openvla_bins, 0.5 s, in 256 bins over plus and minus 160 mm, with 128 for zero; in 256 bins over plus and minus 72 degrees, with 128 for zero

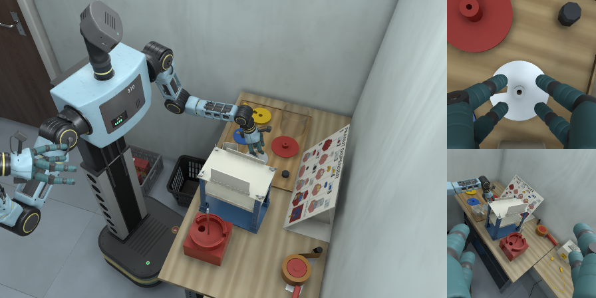R -421 39 1058, 84 0 54, 48 44 -76, 112, tips 19 -66 131, 19 66 131, -19 66 131, -19 -66 131. L 159 -2 1792, 34 63 70, -9 76 -64, 30, tips 19 23 131, 19 -23 131, -19 -24 131, -19 24 131. Base. Camera 1480, 2 -62 -78

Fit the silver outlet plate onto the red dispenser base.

128 128 128 128 128 128 255 128 128 128 128 128 128 128 128 128 128 128 128 128 125 127 119 148 157 69 128 128 128 128 128 128 128 128 128 128 128 128 128 128 128
